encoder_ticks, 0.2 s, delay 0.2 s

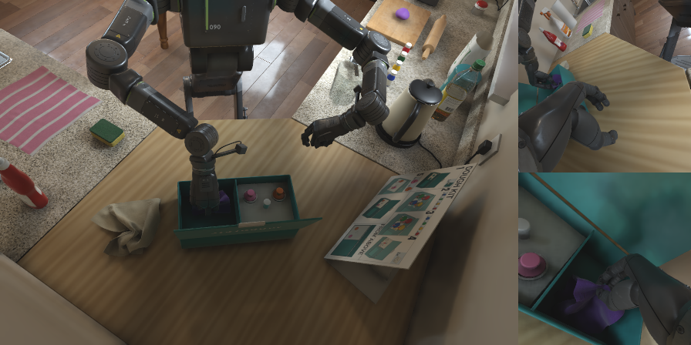R joints 90 26 -105 76 65 -58 64, 609 -132 81, -9 0 -100, 99 -5 -9, 0, tips 18 43 123, 25 56 126, 5 50 123, -10 43 56, -22 42 51. L joints 68 50 -64 82 111 -87 -75, 460 238 123, 0 0 -100, 26 97 0, 46, tips 15 -16 124, 24 -77 125, 6 -77 125, -10 -40 66, -21 -39 60. Torso joints 392. Base. Camera 1045 -199 988, -49 22 -85, 22 97 12
3075,2349,855,2913,2783,1383,2776,0,18,43,123,25,56,126,5,50,123,-10,43,56,-22,42,51,2825,2612,1322,2982,3306,1055,1193,46,15,-16,124,24,-77,125,6,-77,125,-10,-40,66,-21,-39,60,392,0,0,2048

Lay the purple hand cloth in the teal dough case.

3049,2330,853,2865,2748,1416,2790,0,18,65,112,20,39,119,5,41,118,-10,43,55,-21,42,51,2825,2612,1321,2982,3306,1055,1193,46,15,-17,124,24,-77,125,6,-77,125,-9,-40,65,-22,-40,59,392,0,0,2048
